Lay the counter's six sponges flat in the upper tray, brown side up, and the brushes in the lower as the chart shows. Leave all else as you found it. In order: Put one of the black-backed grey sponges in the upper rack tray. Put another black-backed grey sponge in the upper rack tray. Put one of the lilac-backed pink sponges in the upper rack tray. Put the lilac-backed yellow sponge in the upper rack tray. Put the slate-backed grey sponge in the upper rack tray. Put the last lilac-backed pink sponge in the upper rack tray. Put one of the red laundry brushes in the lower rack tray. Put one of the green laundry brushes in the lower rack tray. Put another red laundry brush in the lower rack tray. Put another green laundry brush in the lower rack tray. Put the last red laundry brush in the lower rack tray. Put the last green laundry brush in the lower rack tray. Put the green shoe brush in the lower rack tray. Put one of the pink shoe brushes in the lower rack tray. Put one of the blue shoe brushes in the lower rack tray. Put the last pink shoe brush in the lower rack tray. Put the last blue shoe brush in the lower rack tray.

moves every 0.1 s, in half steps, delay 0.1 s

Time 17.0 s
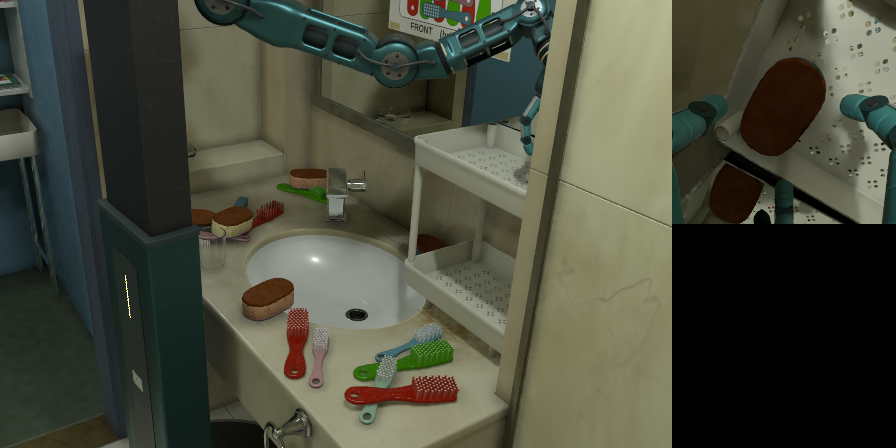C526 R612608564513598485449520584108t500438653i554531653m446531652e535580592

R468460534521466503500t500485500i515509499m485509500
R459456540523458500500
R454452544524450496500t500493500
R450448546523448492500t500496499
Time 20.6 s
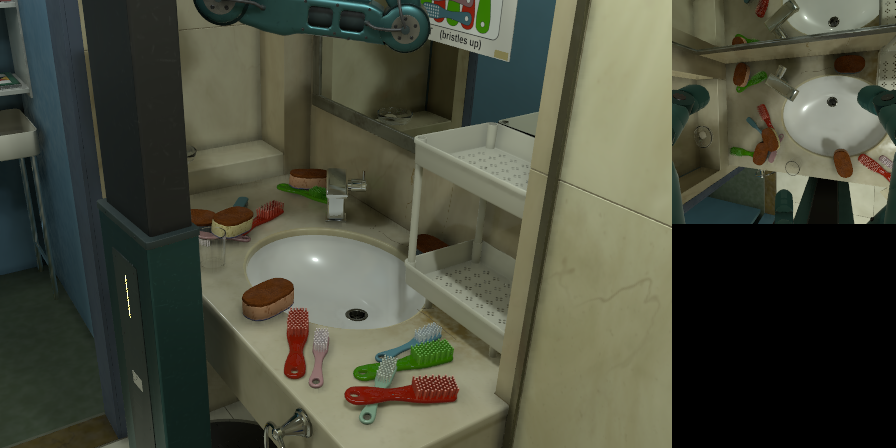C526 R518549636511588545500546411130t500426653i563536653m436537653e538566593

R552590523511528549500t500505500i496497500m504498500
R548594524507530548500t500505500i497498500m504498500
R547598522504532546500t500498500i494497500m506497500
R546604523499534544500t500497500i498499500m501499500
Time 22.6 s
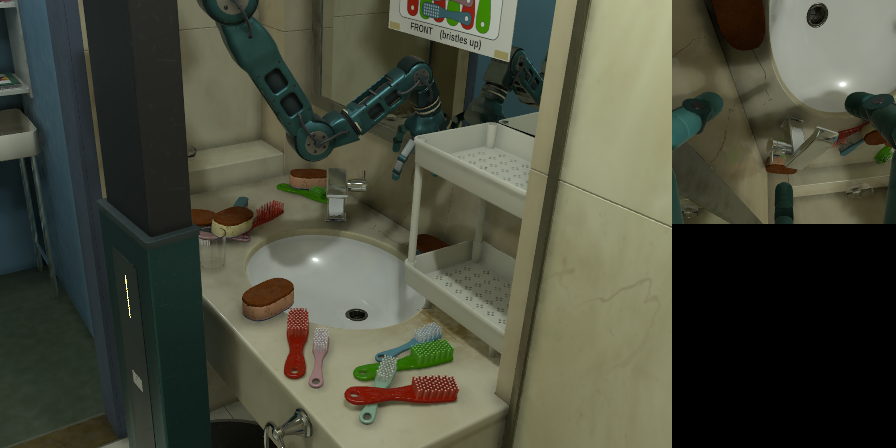C526 R553656648477594525403476501112t500436653i556532653m444532653e493626613

R528572490491516482500
R530572488492514479500
R532572487494510477500
R534576487495508474500
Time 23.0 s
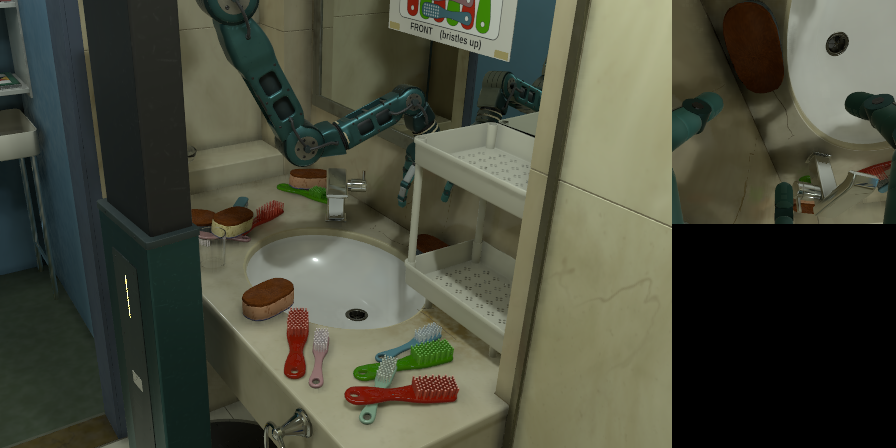C526 R559672646492598519402489514112t500436653i556532653m444532653e487629612

R534574489497506472500
R527558491498502478500
R519540493500500484500
R511520495
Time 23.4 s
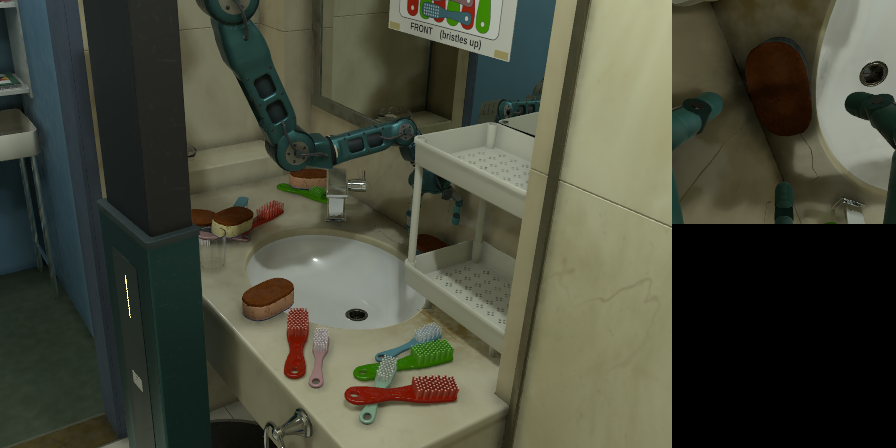C526 R566687643509598516402506518112t500436653i556532653m444532653e483631611

R504506499501502496500
hold
hold
hold
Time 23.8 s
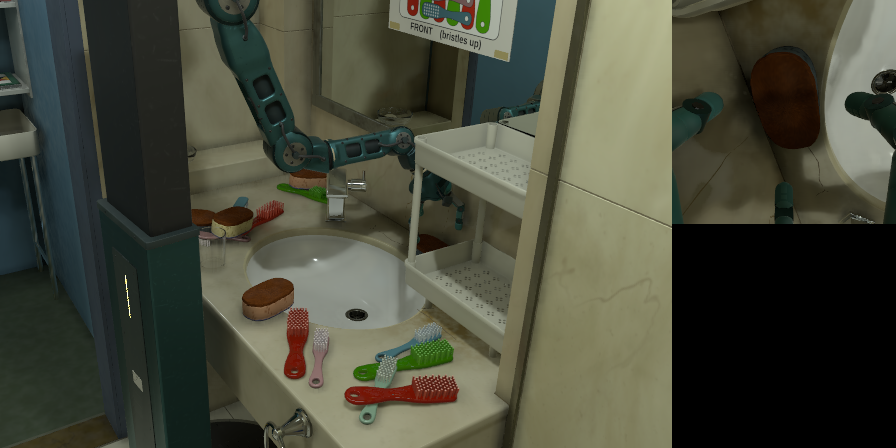C526 R567690642513598516402510519112t500436653i556532653m444532653e482632610

hold
R508516508500498500500
R515532517500496500500
R515544519500496500500
R512550513
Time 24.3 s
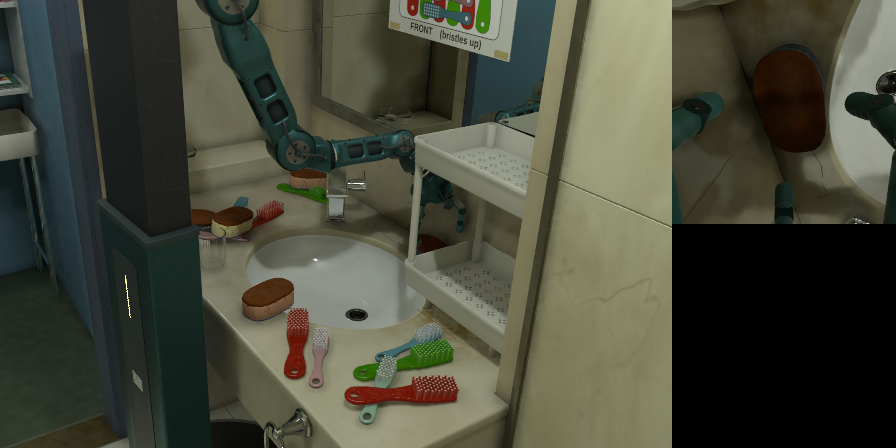C526 R569693644513598516402510517112t500436653i556532653m444532653e484631611

R506548509499498498500
R503542505t500496500
R505536505t500494500
R505528505
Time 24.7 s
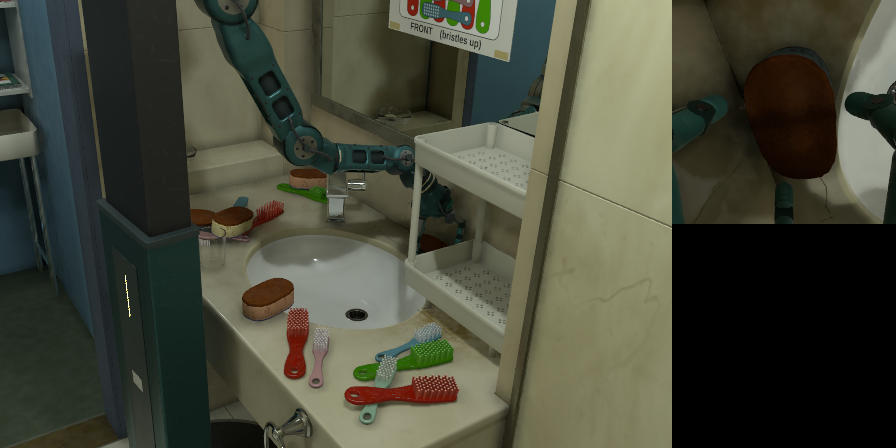C526 R570703645513598516402511516110t500440653i556532653m444532653e488629613

R505516505t500493499
Rt500492499
hold
Rt500491499
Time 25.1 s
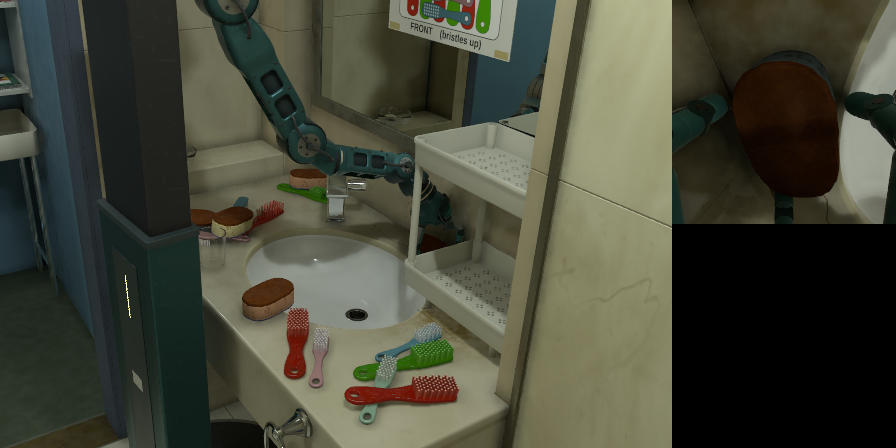C526 R569707645514598516402511517110t500439653i556532653m444532653e489628614

Rt500498500i498499500m502499500
Rt500506500i493496500m507496500
Rt500510500i490494500m510494500
Rt500509500i490494500m510494500
Rt500506500i491495500m510494500
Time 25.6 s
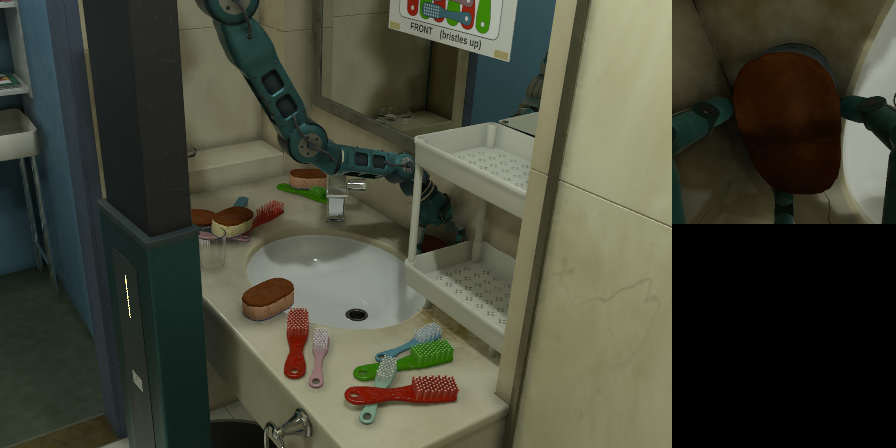C526 R570707646514598516402511516095t500446653i549528652m451528653e489628614

Rt500503500i496498500m504498500
Rt500504500i496498500m504498500
Rt500504500i496498500m504498500
hold
hold
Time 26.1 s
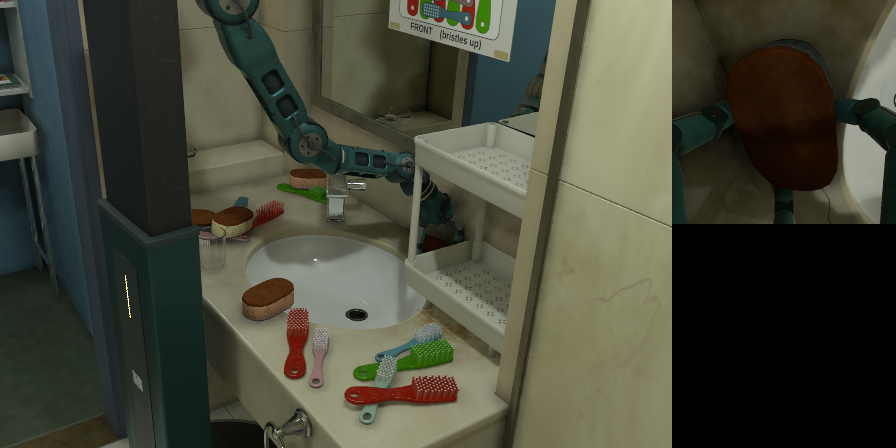C526 R570707646513598516402511516088t500450653i546527653m454527653e490628614

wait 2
Ri500500499
Rt500504499i495497499m505497499
Rt500509499i489493499m511494499
Rt500513498i483490498m516491497
R498498501t500512498i483490498m516491497
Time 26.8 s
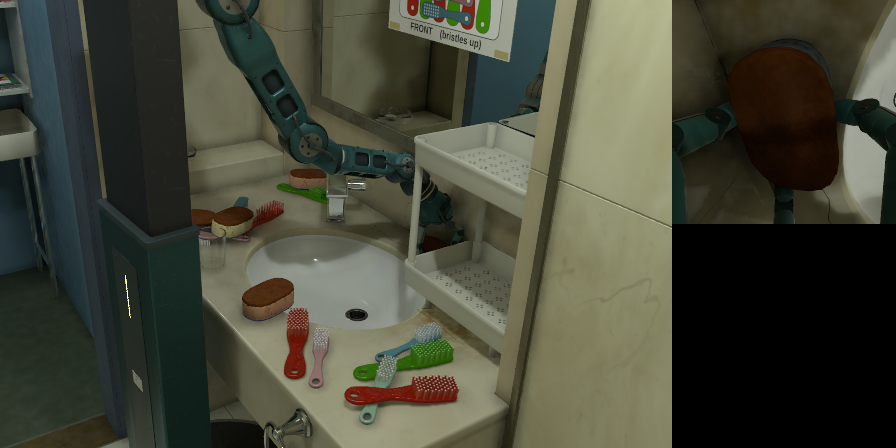C526 R570707646513598516402511516082t500454652i544526652m457525653e490628614

R498486499t500511498
R498470499t500508499i489494499m509495499
R497452497t500506500i492495499m506496500
R497440495500504500500t500504500i493496499m505497500
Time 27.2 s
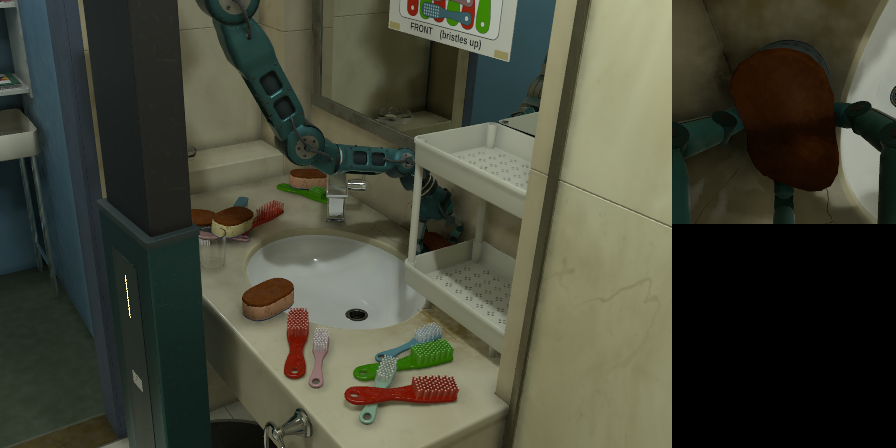C526 R570703646514598516402511516072t500459652i541523652m461522652e488629613

R492428494499510502500t500503500i494497499m504498500
R488420493495516503500t500502500i495497500m504498500
R485416490492520502500i496498500m503498500
R485414490492524500500
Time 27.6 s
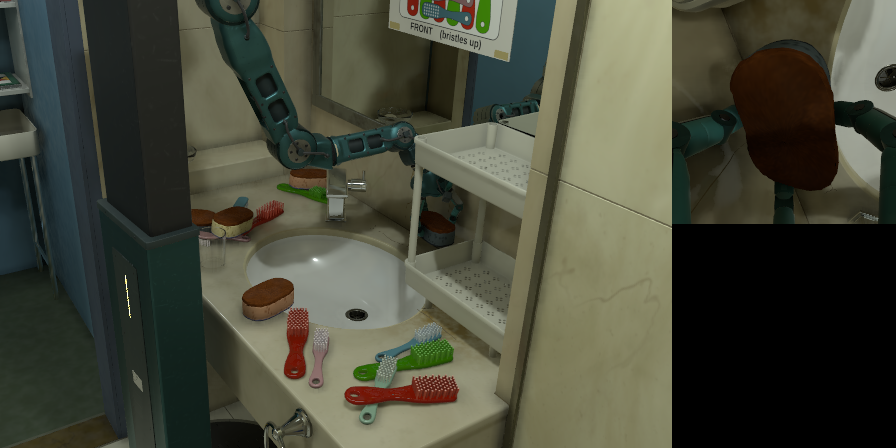C526 R568686644514598513404511524076t500457653i542525653m459524653e484631612

R487416491492524500500t500503499m503498499
R492418492491522498500i495497499
R497414495491522498500t500503499
R501408498491520498500t500503500
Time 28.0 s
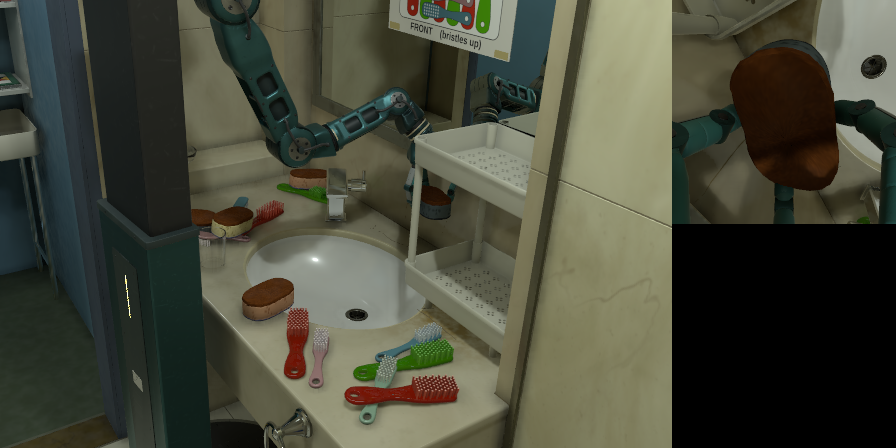C526 R565668642517598505409514540079t500456653i544525653m457525653e483630614

R503406497491520498500
R505404497491520496500i495497500
R507402494491520496500
R506400492493520496500
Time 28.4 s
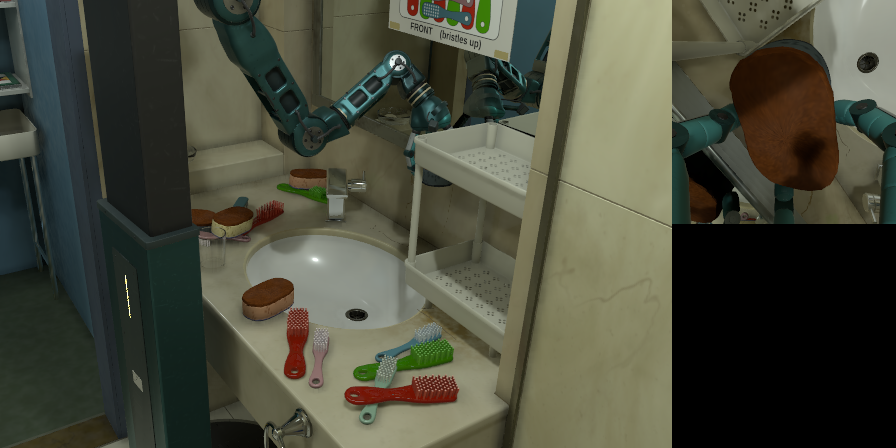C526 R566648641520598496417519552080t500456653i544526653m457525652e489626620

R508398490495520495500
R510398489497522495500m504498500
R510402485496522493500
R511410480498522492500
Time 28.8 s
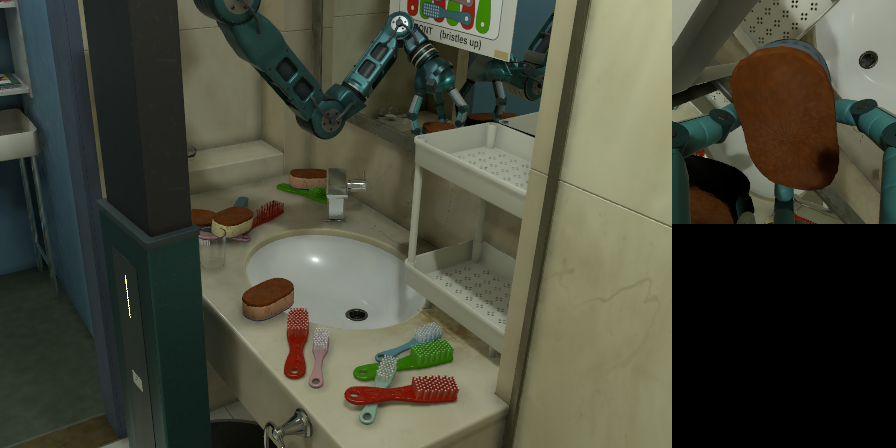C526 R568626638523597490427524564081t500456653i545526653m457525653e499618627

R516424473498522494500
R521436463500522494500t500503499
R526450451500522494500
R532460442503524495500
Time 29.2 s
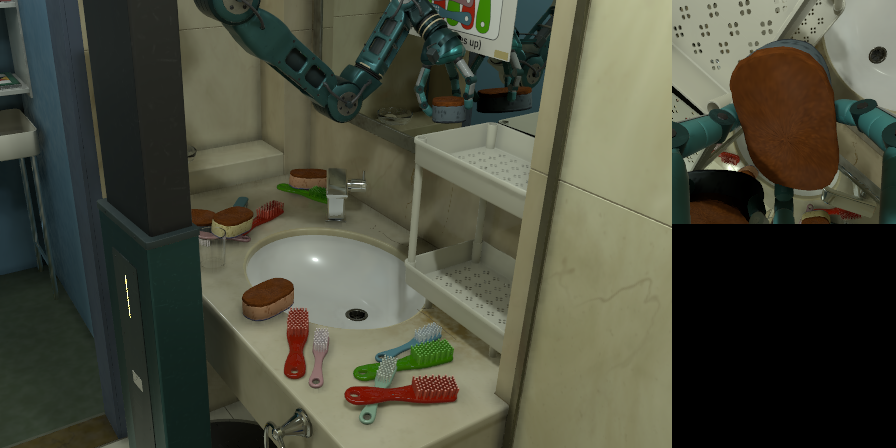C526 R571610631526595485440528575081t500455653i545526653m456525653e507610631

R537472436503524495500t500505499i492496499m507496499
R538480434503524495500t500507499i490494499m509495499
R538484432505524495500t500507499i489494499m510494499
R538484432505526495500i491495499m508495499
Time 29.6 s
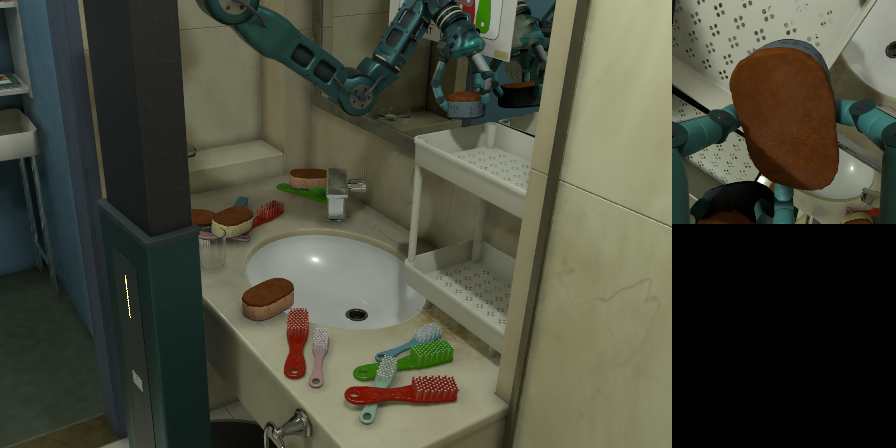C526 R579604617526595483455528585079t500457652i544525653m458525652e515604626

R538488434505526495500t500504499i493496499m506496499
R538490434507526494500m505497499
R538492434507528494500t500503500i494497499m504498500
R540492433507528494500t500503500i495497499
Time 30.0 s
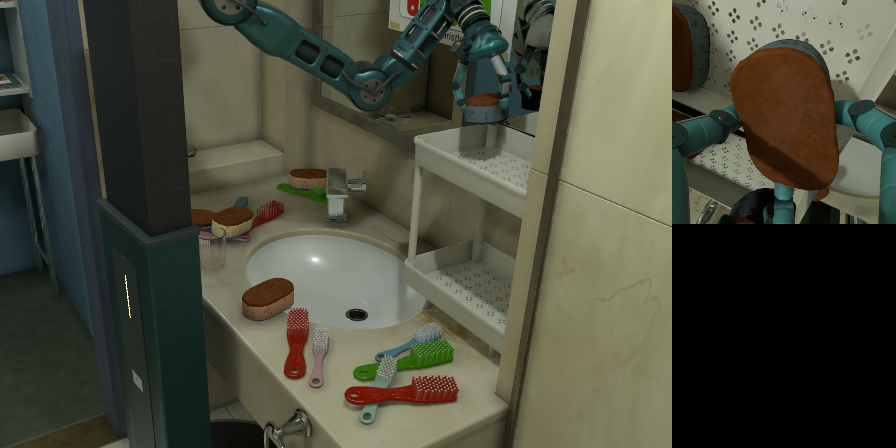C526 R588602603526595482474525593078t500457652i543525653m458524652e522599618

R541492435509530494500
R541496435511530493500t500503500
R541502435511532493500m504498500
R539506438511532493500i495497500
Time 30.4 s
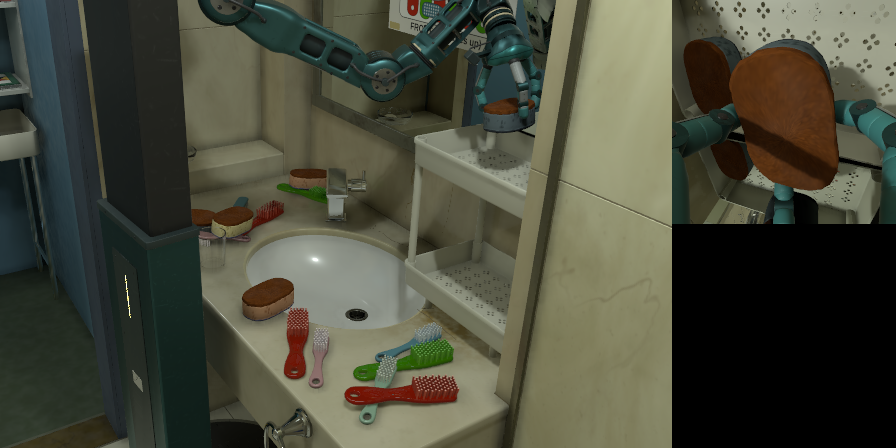C526 R596601588526595483497519598080t500456653i544525653m457525653e529591610

R530514449511528495500
R517518464509520495500
R508512483503512497500
hold
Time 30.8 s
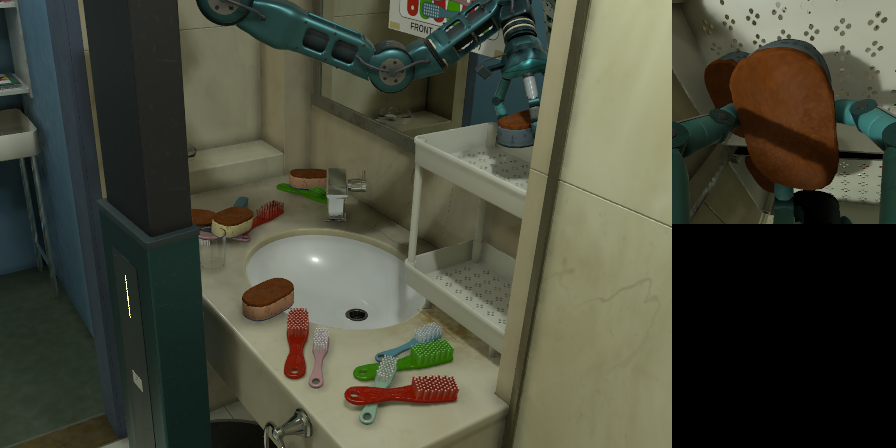C526 R602604578526595485516511598081t500456653i545526653m457525653e533585602

hold
hold
hold
hold
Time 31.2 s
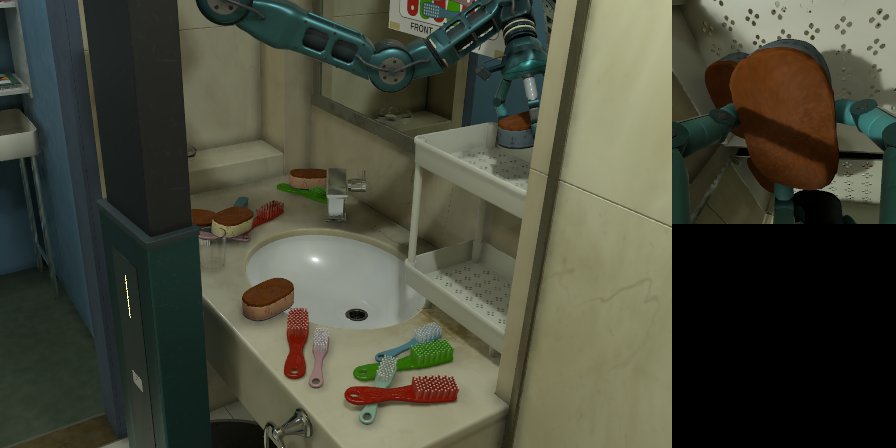C526 R602604579526595484517512598081t500456653i545526653m457525653e533584602

R511500489504510493500
R523500477507522488500
R530498467510534483500
R535498462513540478500
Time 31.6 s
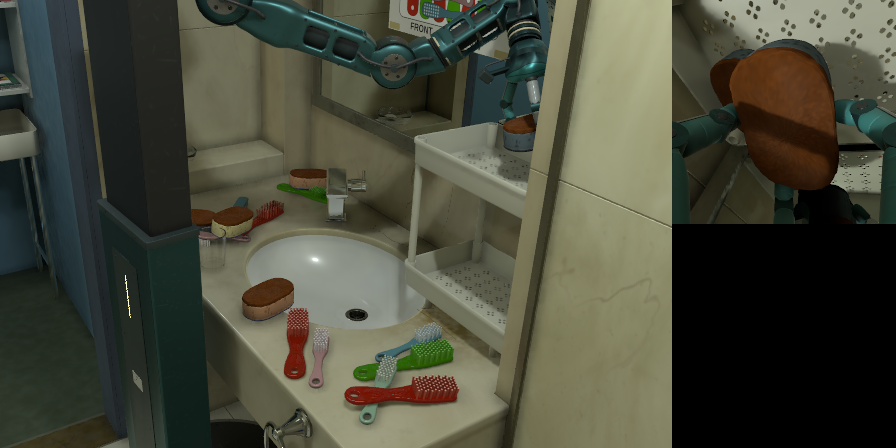C526 R606604575530594484528507596081t500456653i545526653m457525653e534582600

R535496460514544475500
R533496460514546475500
R526496466514544475500
R519496472513540478500
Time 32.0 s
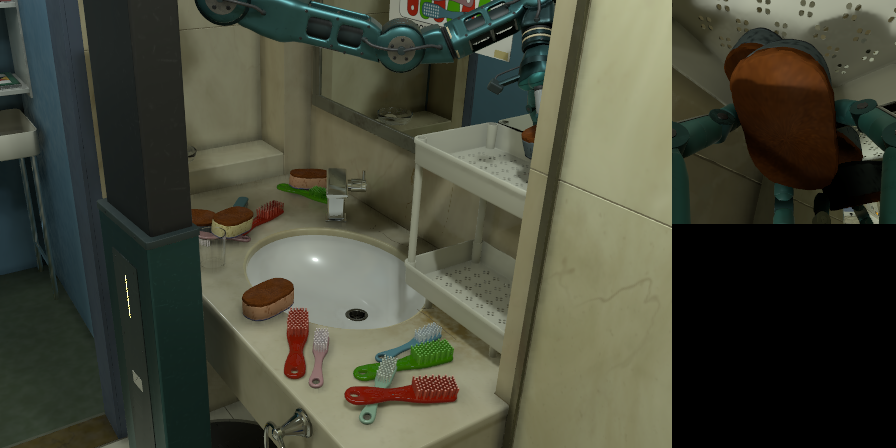C526 R613603567541589482558490581081t500456653i545526653m457525653e537573595

R517494477513538480500
R513494480514536482500
R510496485514534484500
R509498487514532484500
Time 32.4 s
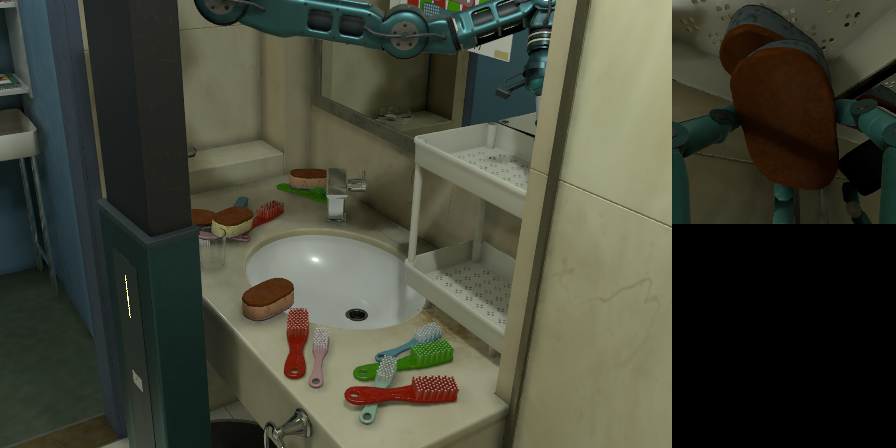C526 R617602562548585478575473560081t500456653i545526653m457525653e538565591

R508498492515532486500
R505498497515532486500
R504498501515532486500
R502500501517532487500
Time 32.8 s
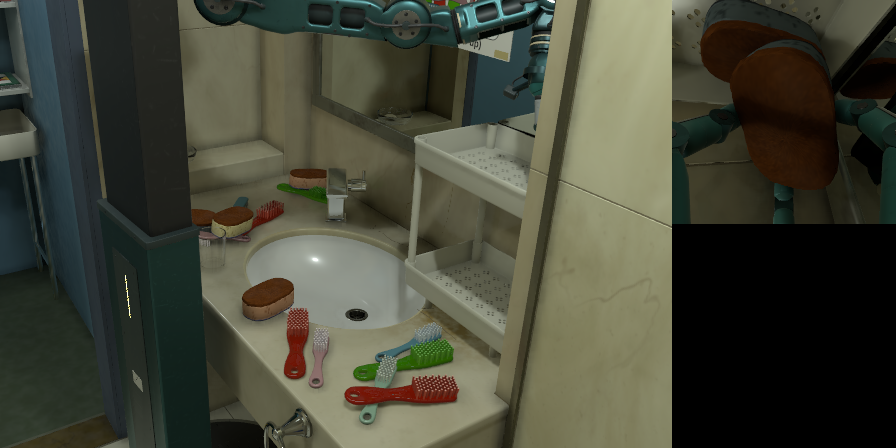C526 R618602560552582474583459536081t500456653i545526653m457525653e539560589

R502500501520532488500
R501502504522530488500
R501500504522530488500
R499504504520532490500
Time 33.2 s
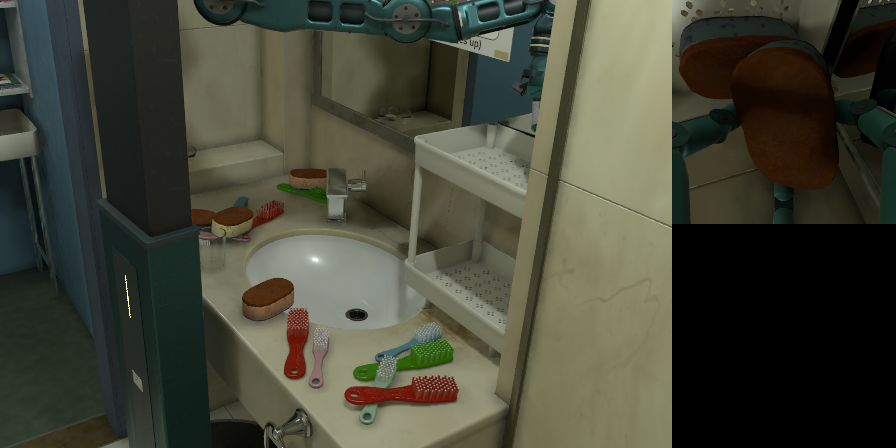C526 R619602561553580474584447509081t500456653i545526653m457525653e539557587

R499502504521532492500
R499504502523532492500
R498504501523532492500
R496504501521532494500
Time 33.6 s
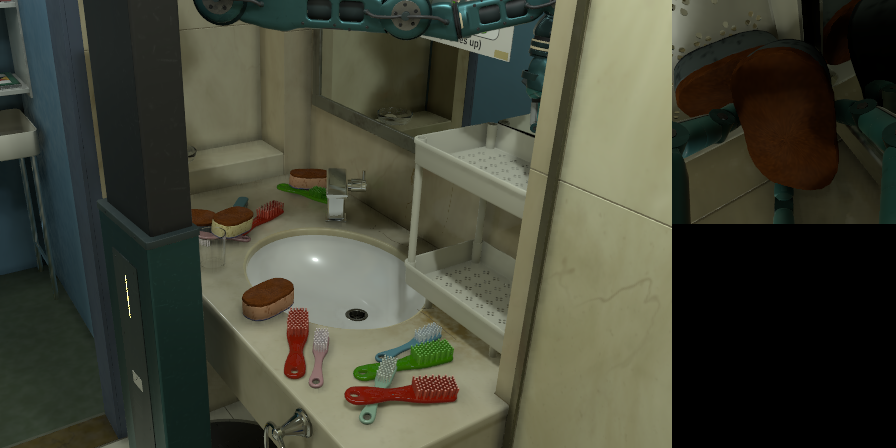C526 R619603561552581473579443480081t500456653i545526653m457525653e539555584

R494502502522532496500
R493502504522534496500
R491502505522536498500
R491500505523534500500
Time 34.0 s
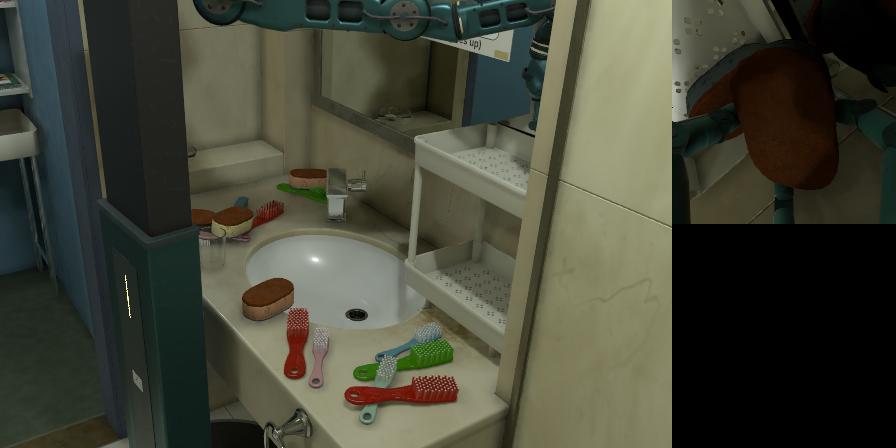C526 R617604562548584474569446451081t500456653i545526653m457525653e538555582

R490498503523534500500
R488498503523534502500
R486500504523532502500
R487496506521530503500
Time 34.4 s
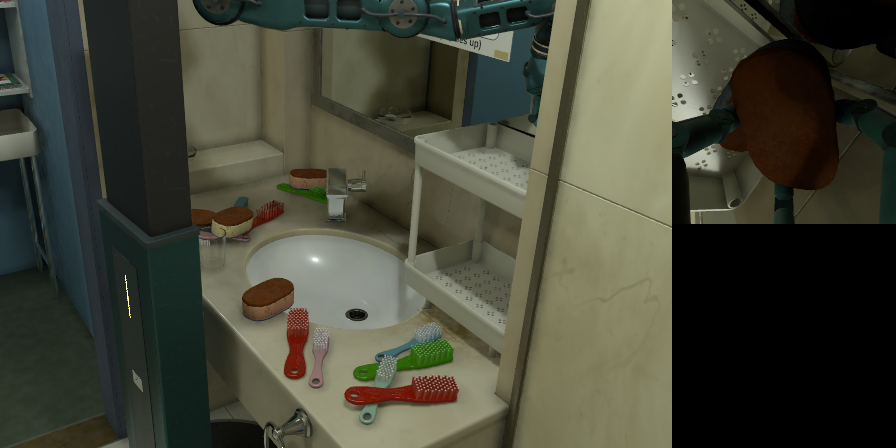C526 R615604563540589477553457427081t500456653i545526653m457525653e537553579

R491500505513518503500
R498498501504506501500
hold
hold
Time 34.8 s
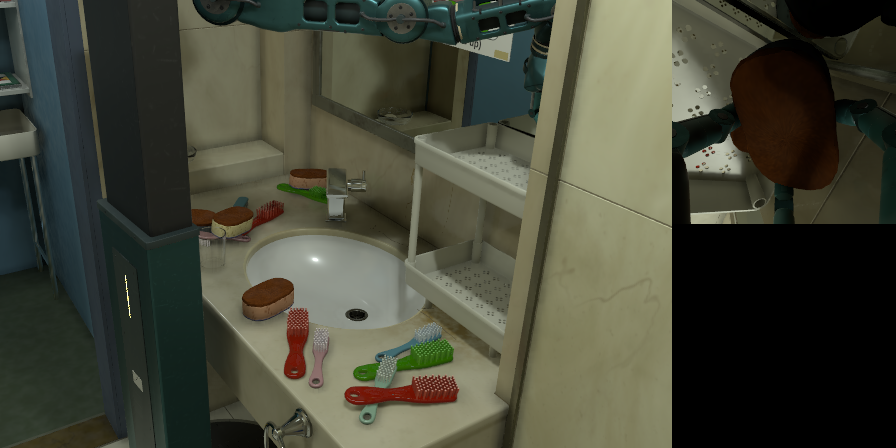C526 R614604563537591480544464418081t500456653i545526653m457525653e537555577

R494498502509512502500
R489498505518524504500
R485498506522530506500
R482496509525534510500
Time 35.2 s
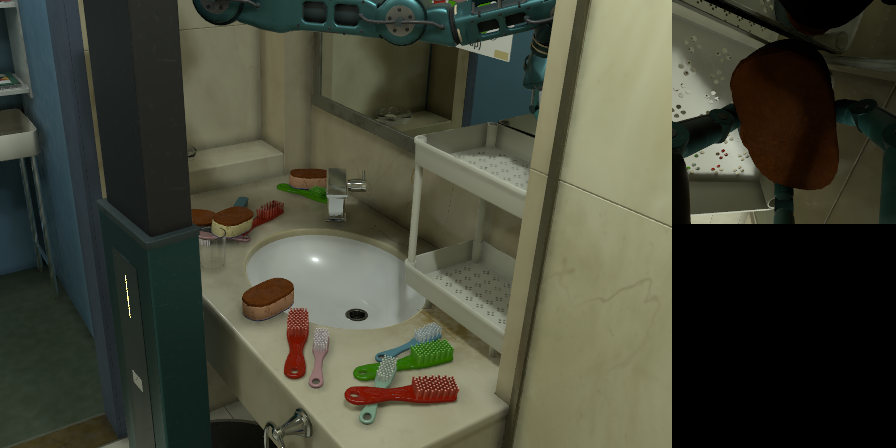C526 R612603564533593484535472411081t500456653i545526653m457525653e537556576

R478494512526538512500
R477496514525538514500
R477496521523536517500
R476496525521536517500
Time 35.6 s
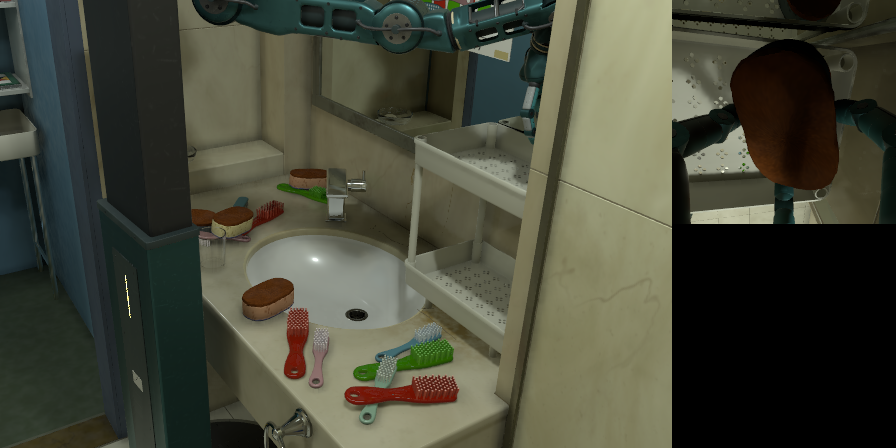C526 R607603567520598494510492401081t500456653i545526653m457525653e536559573

R475502531516534521500
R477510537510530522500
R482522540503522518500
R485534537497514513500
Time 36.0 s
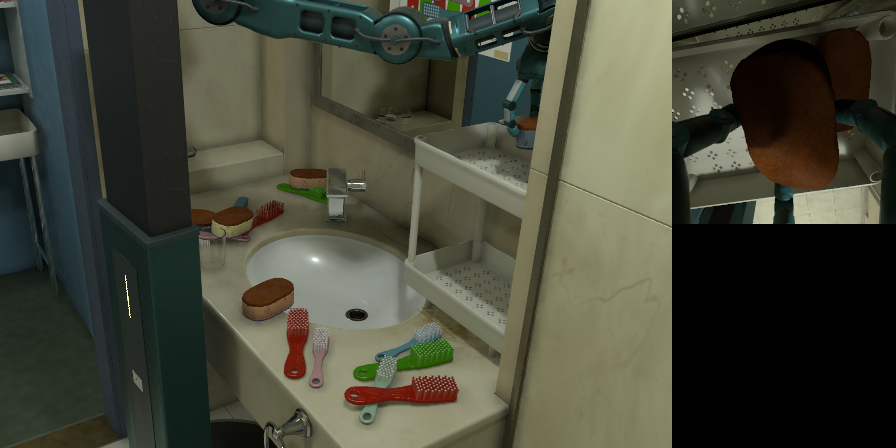C526 R602604575505600501486502401081t500456653i545526653m457525653e535564574

R490540523496508509500
R495546514496504509500
R502502499499500502500
hold
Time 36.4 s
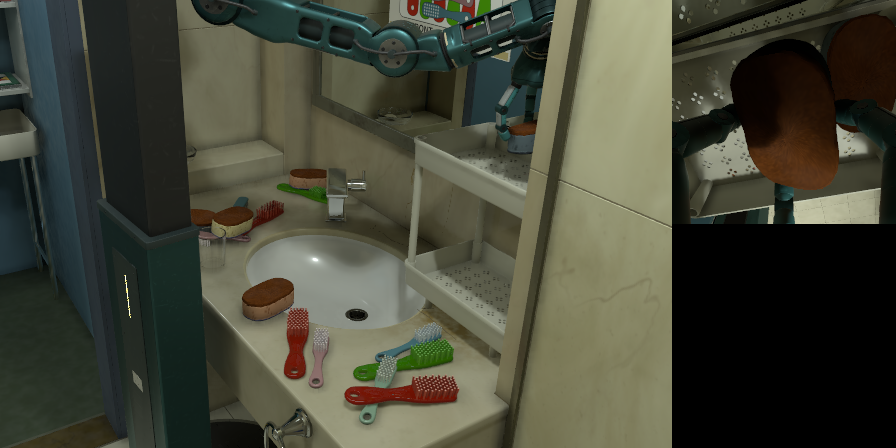C526 R600607578503600501482501402081t500456653i545526653m457525653e535570576

hold
hold
hold
R501500502
